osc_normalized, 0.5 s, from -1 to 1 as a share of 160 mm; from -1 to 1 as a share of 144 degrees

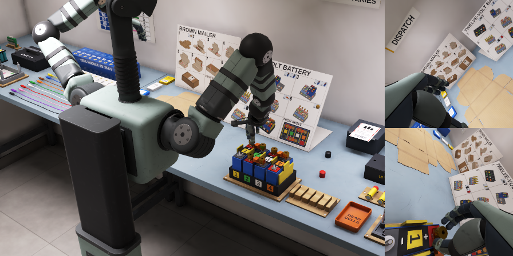R 461 -149 129, 0 0 -100, 74 67 0, 25, tips 13 21 105, 20 58 105, 5 58 106, -8 34 55. L 435 359 401, 0 0 -100, -100 0 0, 81, tips 13 10 103, 18 -89 104, 3 -89 105, -11 -90 102. Base. Camera -854 -1016 1087, 66 57 -50, 63 -78 -6

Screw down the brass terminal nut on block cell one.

[0.004, -0.004, -0.002, 0.000, 0.001, 0.403, 0.38, 0.000, 0.000, 0.000, 0.000, 0.000, 0.000, 0.000, 0.000, 0.000, 0.000, 0.000, 0.000, 0.000, -0.001, 0.000, 0.000, 0.000, 0.000, -1.00, 0.000, 0.000, 0.000, 0.000, 0.000, 0.000, 0.000, 0.000, 0.000, 0.000, 0.000, 0.000, 0.000, 0.000, 0.000]
